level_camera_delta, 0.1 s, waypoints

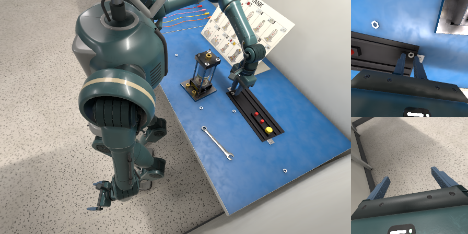R -344 1090 187, -82 57 1, 1 0 100, 110. L 336 639 582, 1 100 0, -40 1 92, 22. Base. Camera 1568, 7 84 55, 100 -9 0

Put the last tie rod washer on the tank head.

R500500500500500500500 L502512494500500500500 B500500500
